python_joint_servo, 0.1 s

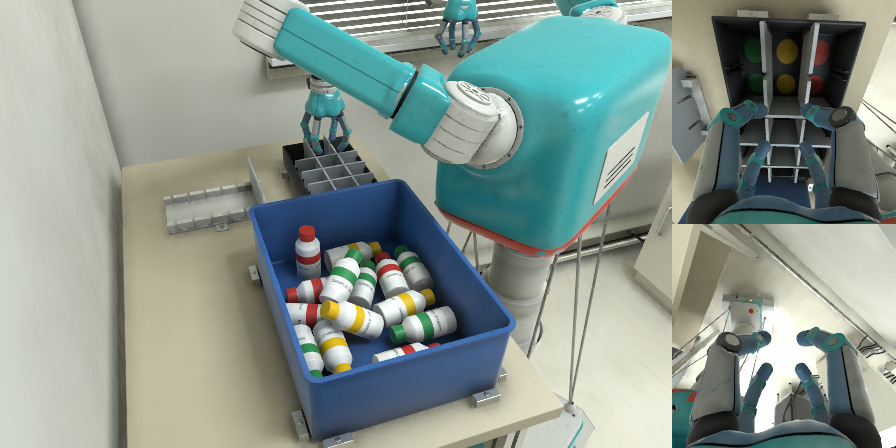R joints 79 73 -51 120 -74 103 15, 381 -276 220, -2 -2 -100, -62 -79 3, 42, tips 0 -28 123, 27 0 123, 0 28 123, -28 0 123. L joints 111 49 -108 106 -71 63 -2, 436 148 108, 0 1 -100, 31 -95 -1, 52, tips 0 33 124, 33 0 124, 0 -32 124, -36 0 125. Torso joints 388. Base. Camera -313 923 693, 54 -58 -60, -74 -68 -1
right.servo_j([1.380, 1.272, -0.892, 2.087, -1.297, 1.806, 0.258])
right.gripper.move(0.042)
right.move_thumb(0.000, -0.028, 0.123)
right.move_index(0.027, 0.000, 0.123)
right.move_middle(0.000, 0.028, 0.123)
right.move_ring(-0.028, 0.000, 0.123)
left.servo_j([1.938, 0.849, -1.881, 1.855, -1.236, 1.092, -0.043])
left.gripper.move(0.052)
left.move_thumb(0.000, 0.033, 0.124)
left.move_index(0.033, 0.000, 0.124)
left.move_middle(0.000, -0.032, 0.124)
left.move_ring(-0.036, 0.000, 0.125)
torso.move(0.388)
base.move(0.000, 0.000, 0.000)

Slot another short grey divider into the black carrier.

right.servo_j([1.379, 1.273, -0.892, 2.087, -1.297, 1.805, 0.257])
left.servo_j([1.972, 0.909, -1.888, 1.851, -1.191, 1.125, 0.087])
left.gripper.move(0.048)
left.move_thumb(0.000, 0.029, 0.124)
left.move_index(0.030, 0.000, 0.123)
left.move_middle(0.000, -0.029, 0.124)
left.move_ring(-0.030, 0.000, 0.124)
